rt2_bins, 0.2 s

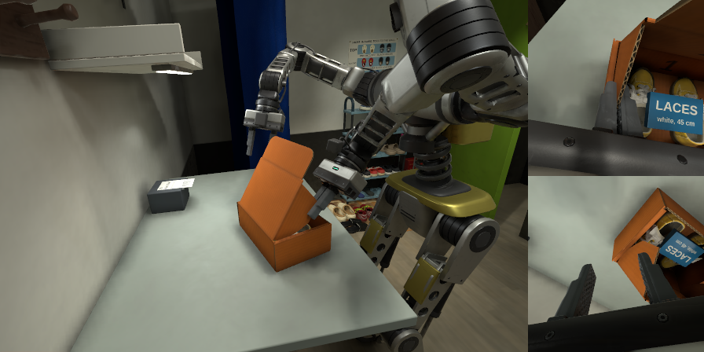R 467 -134 192, 29 20 -94, -83 54 -14, 50. L 409 123 118, 72 15 -68, 19 -98 -1, 2. Base. Camera 617 600 412, -20 -91 -36, -97 24 -7

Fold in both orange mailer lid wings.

0 141 136 153 109 148 179 128 128 128 128 128 128 128 255 128 128 128
